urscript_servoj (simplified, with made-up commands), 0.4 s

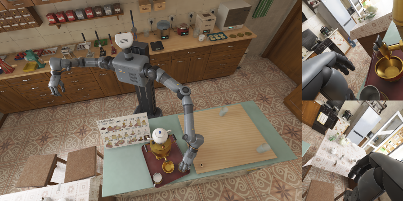R joints 5 81 30 125 83 -81 23, 503 -372 484, 18 3 -98, 97 17 18, 28, tips 17 25 123, 26 69 125, 6 69 124, -13 40 67. L joints 18 75 -22 62 110 -38 -41, 581 631 136, 20 -4 -98, -97 12 -20, 75, tips 17 -1 124, 28 -92 125, 6 -93 125, -13 -40 66. Torso joints 679. Base. Camera 861 574 1238, -53 -28 -80, -37 93 -8
right: servoj([0.0844, 1.4075, 0.5312, 2.1810, 1.4441, -1.4071, 0.4098])
right: rq_move(181)
right: set_thumb([0.017, 0.025, 0.123])
right: set_index([0.026, 0.069, 0.125])
right: set_middle([0.006, 0.069, 0.124])
right: set_ring([-0.013, 0.040, 0.067])
left: servoj([0.3063, 1.3068, -0.3803, 1.0870, 1.9252, -0.6614, -0.7123])
left: rq_move(55)
left: set_thumb([0.017, -0.001, 0.124])
left: set_index([0.028, -0.092, 0.125])
left: set_middle([0.006, -0.093, 0.125])
left: set_ring([-0.013, -0.040, 0.066])
set_torso([0.679])
set_base([0.000, 0.000, 0.0000])

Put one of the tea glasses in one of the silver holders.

right: servoj([0.0870, 1.4112, 0.5283, 2.1840, 1.4441, -1.4065, 0.4149])
right: set_index([0.026, 0.069, 0.124])
right: set_ring([-0.013, 0.040, 0.066])
left: servoj([0.3117, 1.2997, -0.3777, 1.0731, 1.9278, -0.6681, -0.7239])
left: rq_move(54)
set_base([0.000, 0.000, 0.0312])
